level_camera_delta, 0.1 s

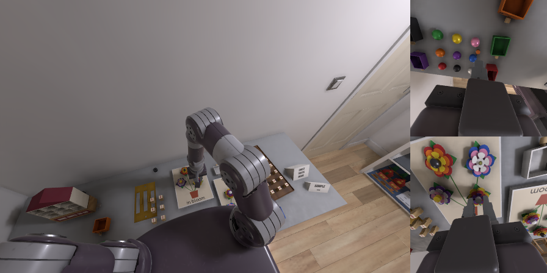R -41 794 352, 1 100 -1, 96 0 27, 22. L -533 754 -12, 0 100 0, 96 0 29, 0. Base. Head -17 50. Camera 867, 0 76 64, 100 0 0

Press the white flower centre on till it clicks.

R500498500 L500500500500500500501 B500500500 E501500
